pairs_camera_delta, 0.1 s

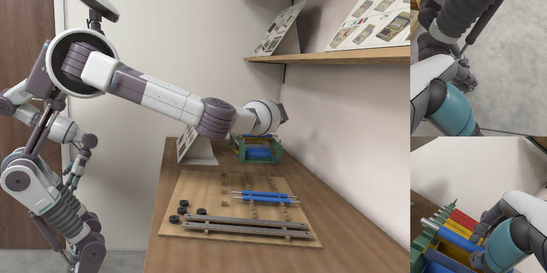R 268 -15 1589, -9 73 68, -5 -69 72, 12, tips 21 42 153, 34 73 155, 9 74 154. L -748 246 1661, -66 71 25, -37 -60 71, 119, tips 21 14 152, 30 -130 154, 6 -130 154. Base. Camera 1280, 6 -97 -23

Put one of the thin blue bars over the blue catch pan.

R: position x=+0 y=+4 z=+0 rotation rx=+0.0 ry=+0.2 rz=+0.3 grip=-12 thumb thumb_x=+2 thumb_y=+19 thumb_z=-6 index index_x=-2 index_y=-10 index_z=-4 middle middle_x=-1 middle_y=-9 middle_z=-4 | L: position x=+0 y=+0 z=+0 index index_x=+0 index_y=+0 index_z=+0 middle middle_x=+0 middle_y=+0 middle_z=+0 | base forward=+0 left=+0 turn_left=+0.0
